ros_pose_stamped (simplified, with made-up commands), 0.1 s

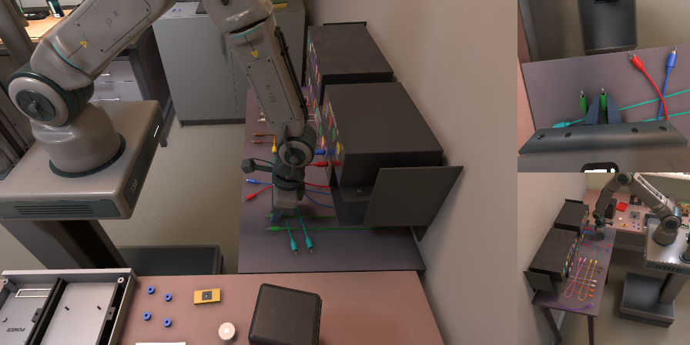R 484 -66 814, -19 0 -98, 1 100 0, 11. Base. Camera 476 -540 1427, -4 71 -70, 100 1 -4
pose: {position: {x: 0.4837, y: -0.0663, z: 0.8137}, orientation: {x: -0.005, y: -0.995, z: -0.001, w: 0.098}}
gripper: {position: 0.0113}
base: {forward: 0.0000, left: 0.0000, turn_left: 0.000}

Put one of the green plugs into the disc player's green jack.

pose: {position: {x: 0.4830, y: -0.0672, z: 0.8116}, orientation: {x: -0.005, y: -0.995, z: 0.000, w: 0.099}}
gripper: {position: 0.0000}
base: {forward: 0.0001, left: 0.0000, turn_left: 0.000}
